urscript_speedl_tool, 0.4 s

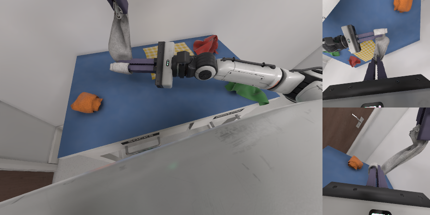R -127 236 310, -98 9 15, 8 -51 85, 4. L -92 85 321, 9 82 57, -99 0 16, 7. Base. Head -19 58. Camera 1138, 0 85 53, 100 0 0

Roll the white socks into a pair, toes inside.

speedl(in_tool([-0.001, 0.001, 0.000, 0.04, 0.04, 0.55]), a=5) # right
rq_move(246) # right
speedl(in_tool([0.007, 0.005, 0.014, 0.00, 0.00, 0.00]), a=5) # left
rq_move(244) # left
set_base([0.000, 0.000, 0.000])
set_head([0.00, 0.00])
